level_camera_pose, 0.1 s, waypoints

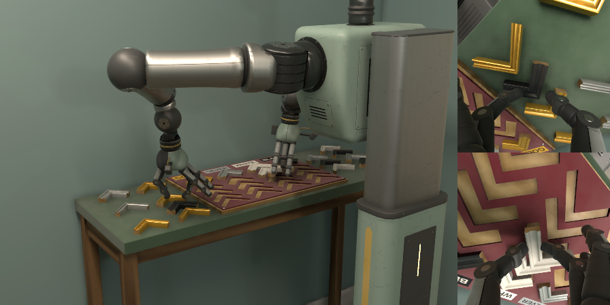R 183 582 1853, -10 99 -2, -25 -5 -97, 16, tips 0 -16 144, 23 77 145, 0 17 146, -23 80 144. L -162 585 1597, 5 99 13, -99 3 11, 34, tips 0 27 145, 23 -103 129, 0 -25 146, -23 -102 129. Base. Camera 636, 0 28 96, 100 1 0
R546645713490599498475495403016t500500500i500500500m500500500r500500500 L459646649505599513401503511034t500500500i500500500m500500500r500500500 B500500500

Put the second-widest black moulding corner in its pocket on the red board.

R545647712490599497475494403001t500519492m500469484 L458648648504599512401503511035r500501501
